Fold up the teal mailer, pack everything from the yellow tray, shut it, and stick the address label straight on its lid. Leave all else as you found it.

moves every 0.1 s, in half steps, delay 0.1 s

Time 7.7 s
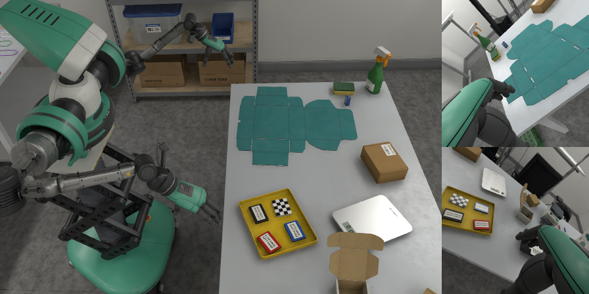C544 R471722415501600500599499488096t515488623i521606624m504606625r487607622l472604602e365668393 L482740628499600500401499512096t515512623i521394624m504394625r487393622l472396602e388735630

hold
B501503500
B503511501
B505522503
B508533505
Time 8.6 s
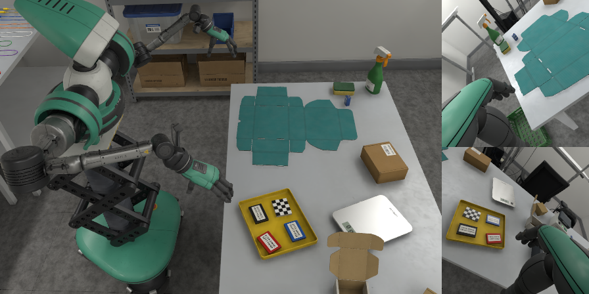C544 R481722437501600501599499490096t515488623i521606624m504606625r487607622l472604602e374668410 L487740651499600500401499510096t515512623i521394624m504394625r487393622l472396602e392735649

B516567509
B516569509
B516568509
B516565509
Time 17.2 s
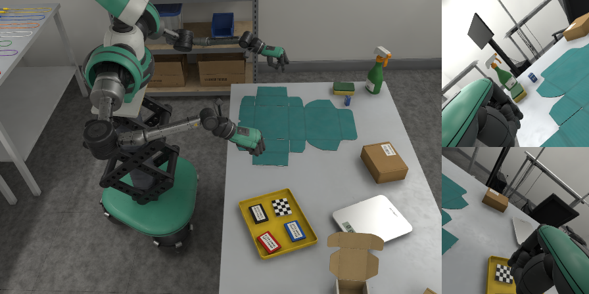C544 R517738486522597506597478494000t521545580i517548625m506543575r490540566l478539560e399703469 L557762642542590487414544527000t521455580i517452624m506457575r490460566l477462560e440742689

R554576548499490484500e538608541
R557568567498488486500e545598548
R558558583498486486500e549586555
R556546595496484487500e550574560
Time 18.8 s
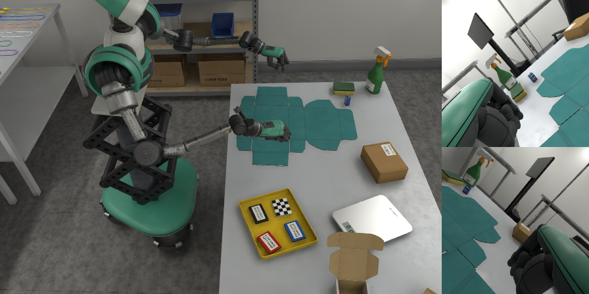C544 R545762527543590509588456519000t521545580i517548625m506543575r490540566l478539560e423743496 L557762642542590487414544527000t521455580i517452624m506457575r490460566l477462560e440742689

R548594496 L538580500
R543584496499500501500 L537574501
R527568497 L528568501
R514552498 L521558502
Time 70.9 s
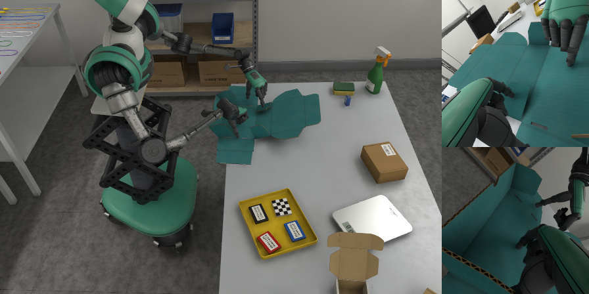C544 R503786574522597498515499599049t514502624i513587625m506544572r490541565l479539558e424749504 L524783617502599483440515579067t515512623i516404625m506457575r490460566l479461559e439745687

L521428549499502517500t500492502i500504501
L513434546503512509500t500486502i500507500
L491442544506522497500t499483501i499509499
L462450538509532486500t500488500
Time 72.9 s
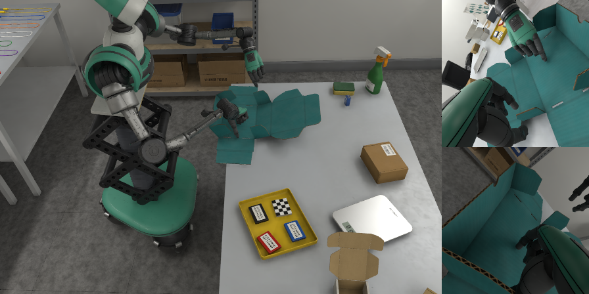C544 R503786574522597498515499599049t514501624i513587625m506544572r490541565l479539558e424749504 L526763621529596499498502600018t515477624i515430625m506457574r490460566l478461559e447736688

L520550481502504493500
L512552492500502497500
L506546497
hold
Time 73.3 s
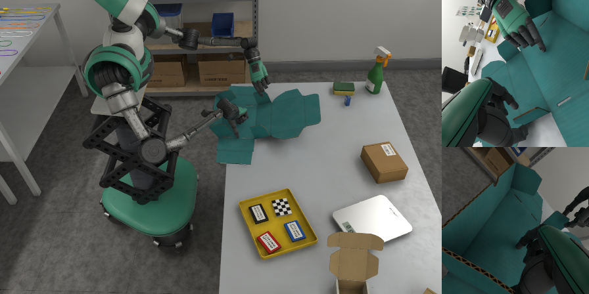C544 R503786574522597498515499599049t514501624i513587625m506544572r490541565l479539558e424749504 L531773616534594499502500600018t515477624i515430625m506457574r490460566l478461559e448738683

L501510499
hold
Lt500495500i500504500
L504502499t500494500
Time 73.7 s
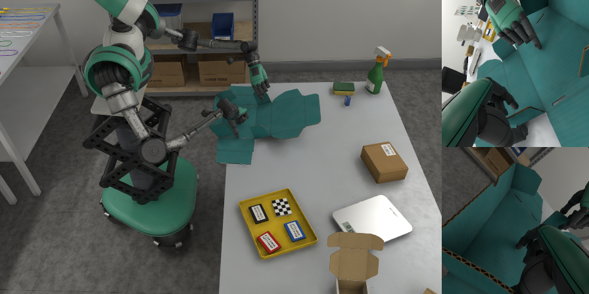C544 R503786574522597498515499599049t514501624i513587625m506544572r490541565l479539558e424749504 L530776616534594499502500600018t515477624i515430625m506457574r490460566l478461559e447739683

Li500505500
Lt500495500i500505500
Lt499496500i500505500
Lt499496500i500505500
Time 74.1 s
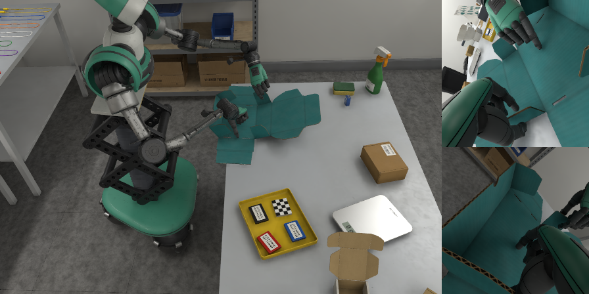C544 R503786574522597498515499599049t514501624i513587625m506544572r490541565l479539558e424749504 L531776616534594499502500600010t515471624i515435625m506457574r490460566l478461559e448739683

Lt500495500i501505500
Lt500495500i500505500
Lt500495500i500505500
Lt500495500i500505500
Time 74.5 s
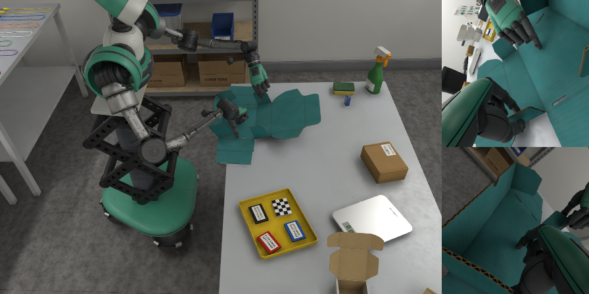C544 R503786574522597498515499599049t514501624i513587625m506544572r490541565l479539558e424749504 L531776616534594499502500600001t515465625i516441626m506457574r490460566l478461559e448739683

Lt500495500i501505500
Lt500495500i501505500
Lt501489496i502511496m500500499r500500499
Lt503475488i505525487m500500497r500500497l501500498
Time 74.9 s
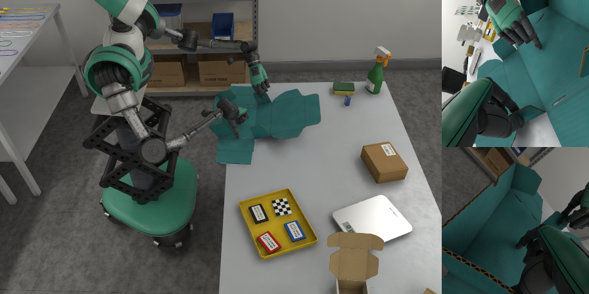C544 R503786574522597498515499599049t514501624i513587625m506544572r490541565l479539558e424749504 L530776616534594499502500600000t515461625i516445626m506457574r490460566l478461559e448739683

Lt506463478i508536476
Lt506463478m500500497r500500497l501500497
Lt506463478i508536477m500500497r500500497
Lm500500497l500500498
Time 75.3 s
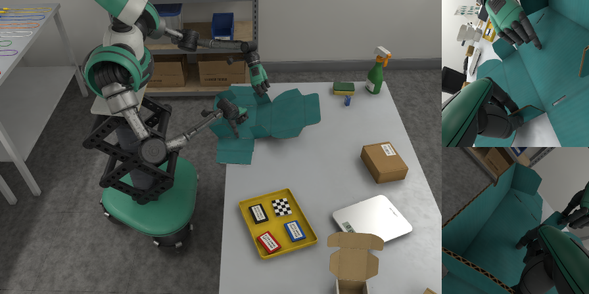C544 R503786574522597498515499599049t514501624i513587625m506544572r490541565l479539558e424749504 L530776616534594499502500600000t515459624i517448625m506457571r490460563l479461557e447739683

Lm500500497r500500497l500500498
L504500502m500500497l500499498
Lm500500497r500500497l500499498
hold
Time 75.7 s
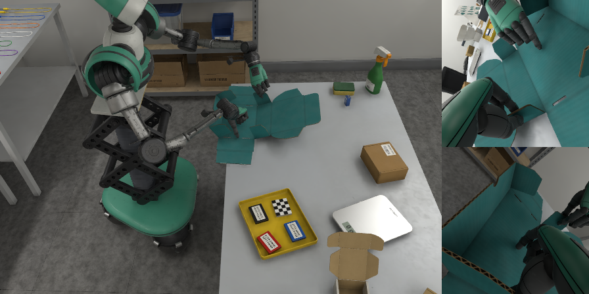C544 R503786574522597498515499599049t514501624i513587625m506544572r490541565l479539558e424749504 L530776616534594499502500600000t515458624i517447625m506456568r491460560l479460554e447739683

Lm500500497r499499498l500499498
hold
L503500500
L487500498i508537476m500499498r500499499l500499499
L469498493
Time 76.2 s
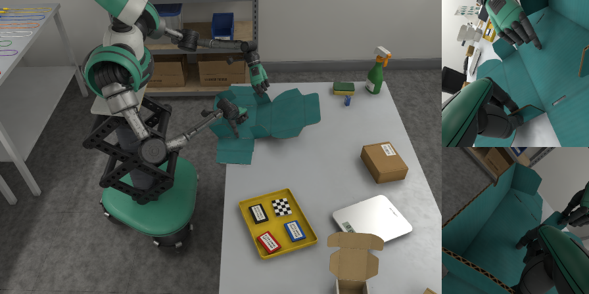C544 R503786574522597498515499599049t514501624i513587625m506544572r490541565l479539558e424749504 L530776616534594499502500600000t515458624i517447625m506456564r490459557l478459552e447739683

L456502491
L454508489t506464479r500499499l500500499
L454514489
L455522490
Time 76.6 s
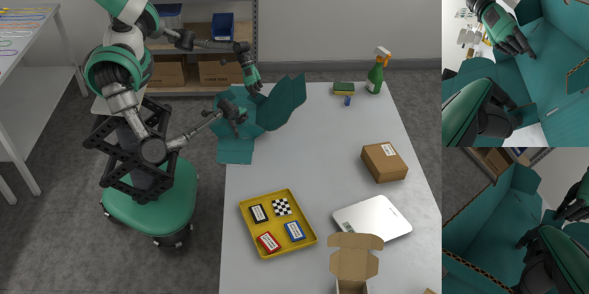C544 R503786574522598498514499599049t514501624i513587625m506544572r490541565l479539558e424749504 L522775615535594499501500600000t515458623i516447625m506455562r490458556l478458551e443741687

L461530490
L468536492501502504500
L476540495
L486544497
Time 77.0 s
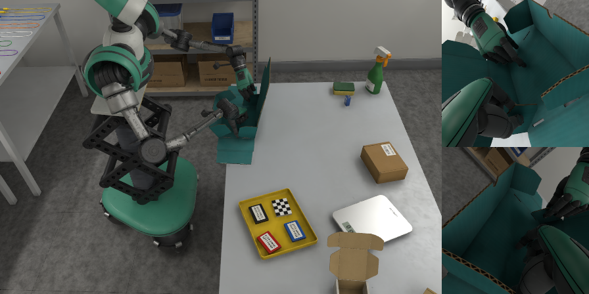C544 R503786574522597498514499599049t514501624i513587625m506544572r490541565l479539558e424749504 L515779613536593499502500600000t516458623i516447626m506455562r490458556l478458551e438743690

L494548497
L500552500t503466480r500499500
L500554500t504465479
hold
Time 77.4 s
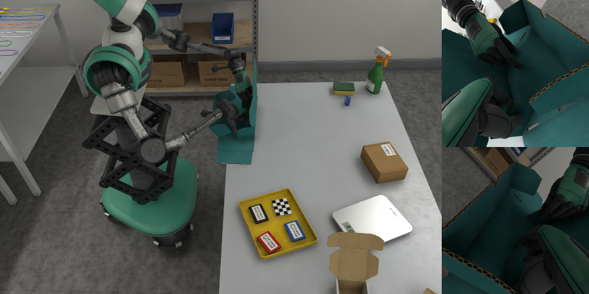C544 R503786574523597498515499599049t513502624i513588625m506544572r490541565l479539558e424749504 L514782613537593498502501600000t517457623i516446626m506455562r490457556l478458551e436744690

L500548503
hold
hold
R497488500504506510500t502501501i502503501m500500501l500500501
R494446503508514514500t502496501i502508501
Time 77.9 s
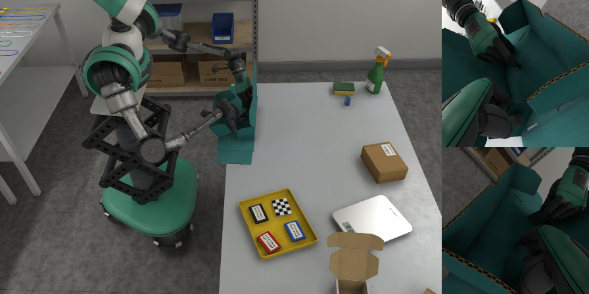C544 R503786574523597498515499599049t513502624i513588625m506544572r490541565l479539558e424749504 L514782613537593498502502600000t517456623i516446626m506455562r490457556l478458551e436744690

R494412500512522516500t502488500i501513500m500500501r500500501l500500501
R489406488514524515500t501486499i501514498m500500501l500500501
R484420466517528512500
R481436441520532509500i500504499
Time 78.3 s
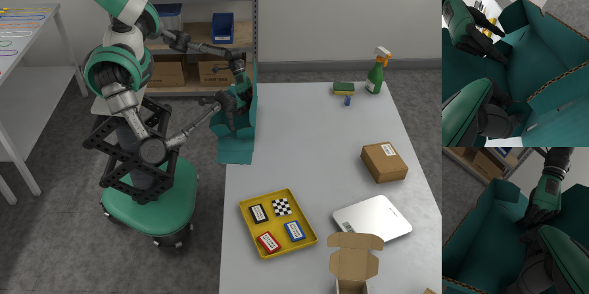C544 R500772574513599502528494596065t515492624i515601625m506544574r490541565l479539559e424747502 L514783613536593498502502600000t517456622i516445626m506455562r490457556l478458551e436744690

R476452419522538506500e421490445 L497544503
R475458409524540502500t500499500e406486446
R482464410523542501500e402484454
R496468419523546498500e412488470
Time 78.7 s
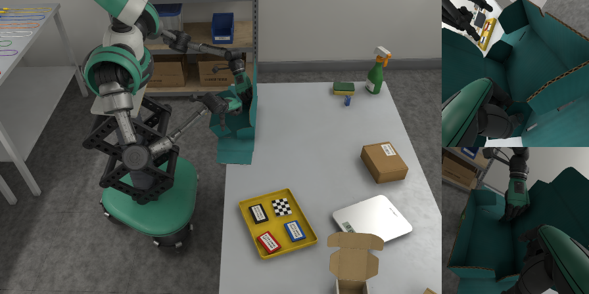C544 R494760559512598515551481584072t515488623i515606624m506544574r490541566l479539560e410745492 L514783612536593498502502600000t517456622i516445626m506455562r490457556l478458551e436744690

R521476434523548495500
R546486449521546494500
R570494467516538493500
R583502477509528495500
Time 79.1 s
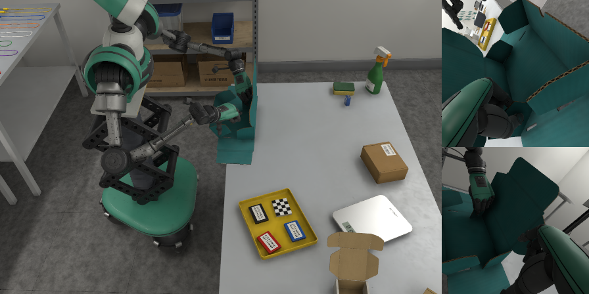C544 R496754546522594526574467559072t515488623i515605624m506544574r490541566l479539560e397745489 L514783613537593498502502600000t517456622i516445626m506455562r490457556l478458551e436744690

R590510485
R580514489501504499500
R519506488501494499500
R449498487503488497500i499502499
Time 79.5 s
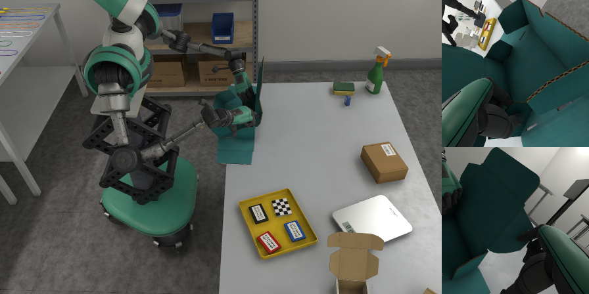C544 R512755542527592527579463548071t515488623i516604624m506544574r490541566l479539560e406747493 L514783613537593498502502600000t517456622i516445626m506455562r490457556l478458551e436744690

R409494484504484496500i499503499e409490479
R400498481506482497500e401492491
R403510476509478497500i500502499e401496505
R408520469510476496500e405502518
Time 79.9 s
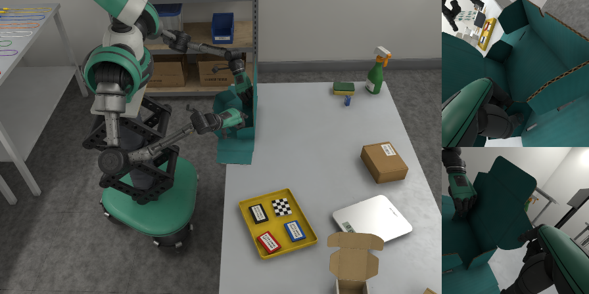C544 R498753539527591532573459555072t515488623i515605624m506544574r490541566l479539560e392745490 L514783613537593498502502600000t517456622i516445626m506455562r490457556l478458551e436744690

R411528460513474493500
R418532459513474493500
R447522473509482497500i500503499
hold
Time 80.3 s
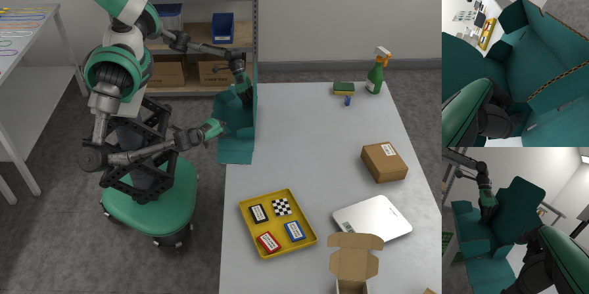C544 R479758532526586544561451562070t515488623i515602625m506544574r490541566l479539560e374746495 L514783613537593498502502600000t517456622i516445626m506455562r490457556l478458551e436744690

R500504500
hold
hold
hold
hold
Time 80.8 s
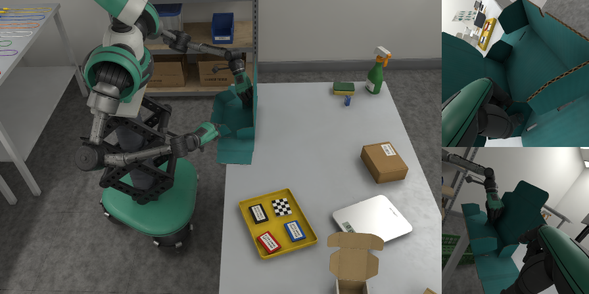C544 R476759531524586546559450564071t515488623i515604624m506544574r490541566l479539560e372746496 L514783613537593498502502600000t517456622i516445626m506455562r490457556l478458551e436744690

R506504500
hold
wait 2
R487544480503498500500
R467584459506494500500
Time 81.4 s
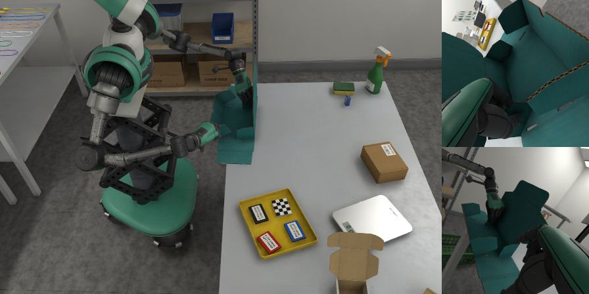C544 R476759531524586546559450564071t515488623i515604624m506544574r490541566l479539560e372746496 L514783613537593498502502600000t517456622i516445626m506455562r490457556l478458551e436744690

R456608453509496497500
R462604462509502489500
R467604479511516476500
R475604496514528465500
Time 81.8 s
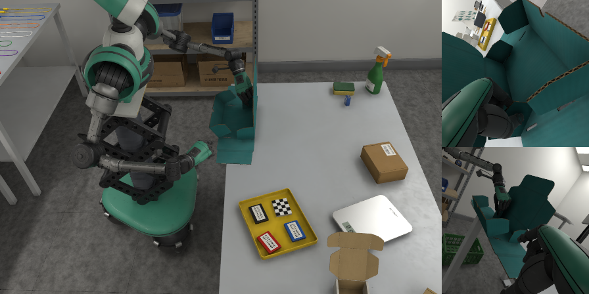C544 R468777523526582550556444562071t515488623i515604624m506544574r490541566l479539560e365750504 L514783612537593498502502600000t517456622i516445626m506455562r490457556l478458551e436744690

R483604508516536458500e475536619
R492598515516538458500e493528597
R507584513513532464500e509520560
R521566511508524473500e525518526
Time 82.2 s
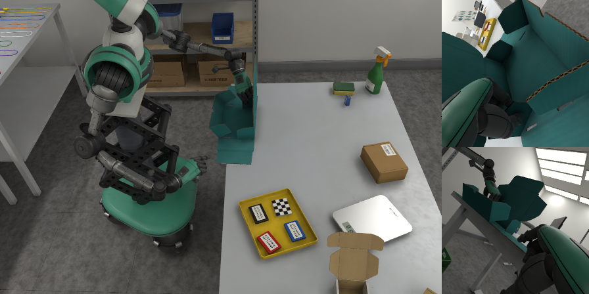C544 R465797523559565549549424542071t515488623i515604624m506544574r490541566l479539560e360757526 L514783613537593498502502600000t517456622i516445626m506455562r490457556l478458551e436744690

R534536504503514486500e527512497
R541510503502504496500e522504477
R540480501501492501500
R534458501504484504500
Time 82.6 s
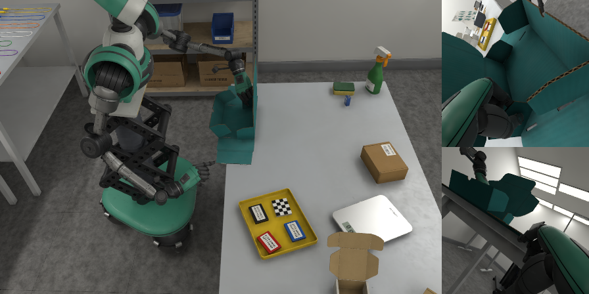C544 R470805524572554544543416533071t515488623i515604624m506544574r490541566l479539560e365759527 L514783613536593498502502600000t517456622i516445626m506455562r490457556l478458551e436744690

R527436505505476506500
R524424511507470507500i500503499
R523418522508464509500
R524422532511462509500i500505498
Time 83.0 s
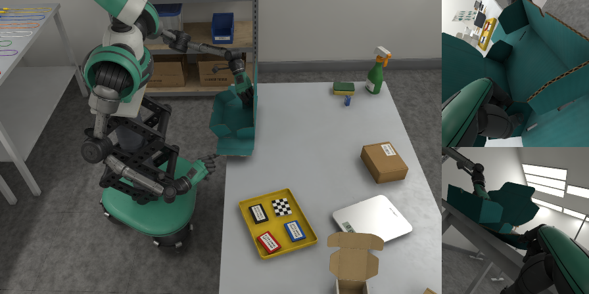C544 R475793526562554557540416536070t515488623i515602625m506544574r490541566l479539560e368758518 L514783613537593498502502600000t517456622i516445626m506455562r490457556l478458551e436744690

R525430545511464509500i500506498
R525440553511466509500i500506498
R522452562510468510500i500506498
R519462564510472510500
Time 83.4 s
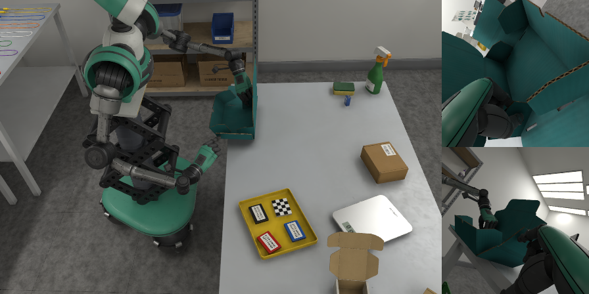C544 R478778535542553574535416540072t515488623i515605624m506544574r490541566l479539560e375756509 L514783612536593498502501600000t517456622i516445626m506455562r490457556l478458551e436744690

R518472566510478510500
R515478563510482510500
R510488543
hold
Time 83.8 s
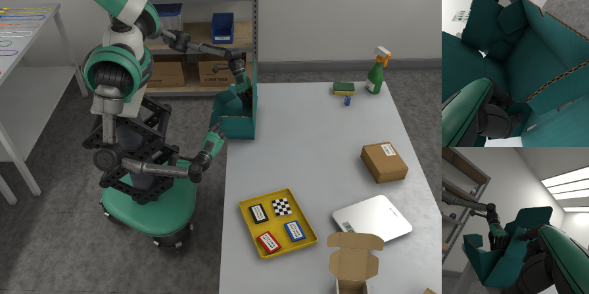C544 R480771549525550583534415541073t515488623i515608623m506544574r490541566l479539560e383757508 L514783612536593498502501600000t517456622i516445626m506455562r490457556l478458551e436744690

Ri501500500
Ri501499500
Ri500498501
Ri501499500m500500504r500499501
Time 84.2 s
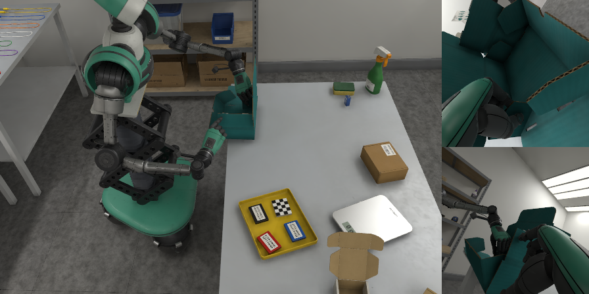C544 R480770551524549584534415540072t515488623i515607623m506544574r490541566l479539560e383758508 L514783612536593498502501600000t517456622i516445626m506455562r490457556l478458551e436744690

Ri503501500m499503521r500497512l501499504
Ri505501500m498525542r498508538l501500525
Rm498548544r496546554l497523546
Rm499558529r496565542l491557541
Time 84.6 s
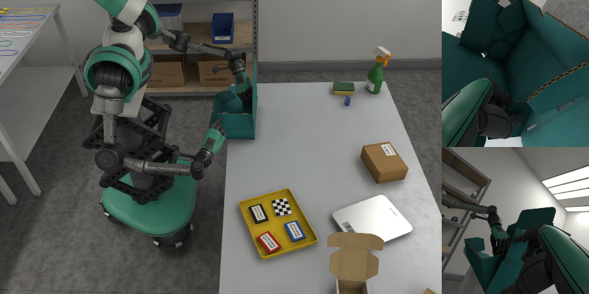C544 R481771551524549584534415540073t515488623i517604624m505547596r490538581l480537567e383758508 L514783612536593498502501600000t517456622i516445626m506455562r490457556l478458551e436744690

Ri502502500m500535511r499557517l492560519
Ri502502499m500519500r501528500l495541498
Ri502502499m500507499r501510498l500517493
R506502503501500501500l500509495
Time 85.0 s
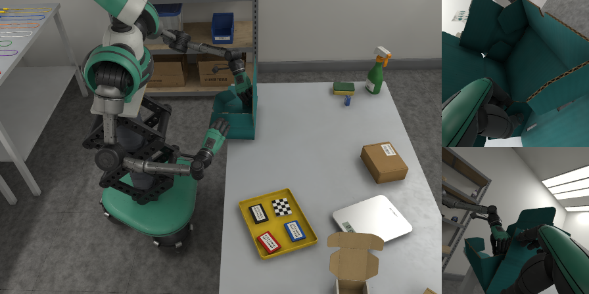C544 R480771551524549584534415540096t515488623i520605624m504601626r487603622l472595607e383758508 L514783613536593498502501600000t517456622i516445626m506455562r490457556l478458551e436744690

R504502513510504505500i502501500m500503500
R502502526520510509500m500501500
R499504534522514512500
R500506535524514511500t500501500e473510536
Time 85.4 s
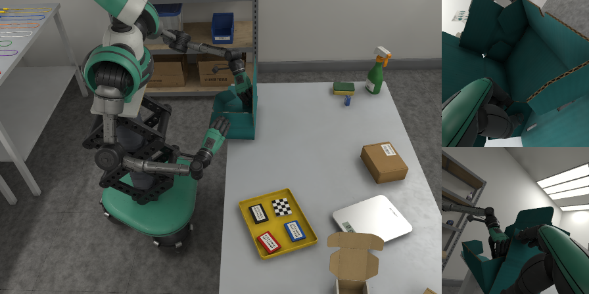C544 R480770553525544586538414533096t515488623i522606624m504606625r487606621l472601604e381759511 L514783612536593498502501600000t518456622i516445626m506455562r490457556l478458551e436744690

R499506534524514511500e475510537
R499506534524514511500
R499506534522514512500i499500500
R502506534519512512500t500501500i500499500m500498500r500499500l500502499
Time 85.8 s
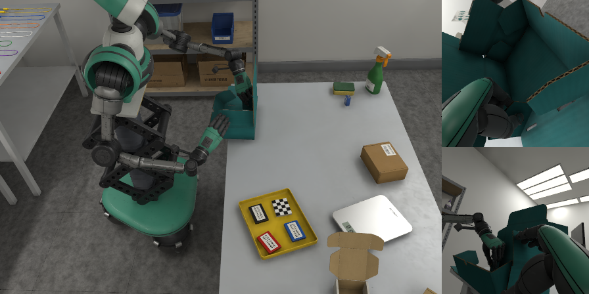C544 R479771560531531590547413514096t515489623i522606624m504606625r487606621l472601604e376761519 L514783612536593498502501600000t517456622i516445626m506455562r490457556l478458551e436744690

R502506531512508513500i500498500
R506506527504502516500t500503501i500496501m500495500r500497500l500501500
R509506522494498517500r500497500
R512504516487494515500t500504501i499496502m500495501l500498501
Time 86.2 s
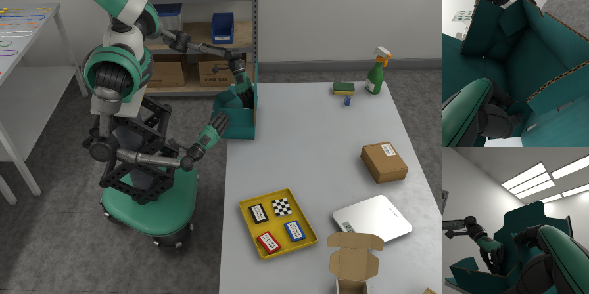C544 R479771566534525591555416502096t515490623i522603624m504605625r487605621l472602603e372761526 L514783613536593498502501600000t517456622i516445626m506455562r490457556l478458551e436744690

R512502510488494511500r500497500
R514502506490494507500t500504500i500496500m499495501r500497500l500501500
R513502505493494504500t500505501i500499500m499498500r500496500l500498501
R511502503494494503500t500513502i500495501m499495501r500495500l500496502
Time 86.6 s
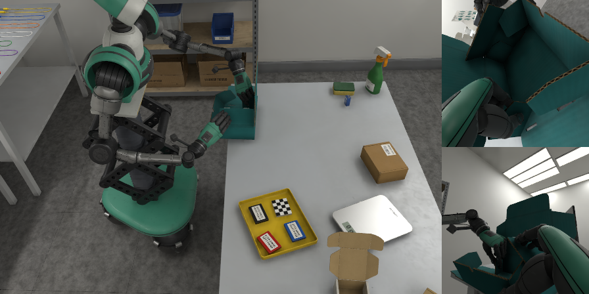C544 R480771568529533590560421509091t515494624i521599626m505601625r488601621l472601604e373761521 L514783612536593498502501600000t517456622i516445626m506455562r490457556l478458551e436744690

R511502503494494503500t500507502i500499501m500498501r500498500l500495502
R511502503494494503500i500497500m500497500r500498500l500497501
R511502503494496503500t500501500m500498500r500498501
R511502503493496501500
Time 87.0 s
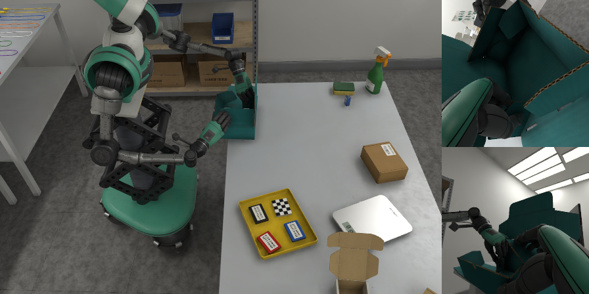C544 R481771568526536590561422513080t515502626i521596627m504599625r488598621l473593608e375760519 L514783612536593498502501600000t517456622i516445626m506455562r490457556l478458551e436744690

R511502503493494501500
R513502502493494501500
R514502503491494503500t499502500i500499500m500498501
R514502503490494501500t499503500l499503499
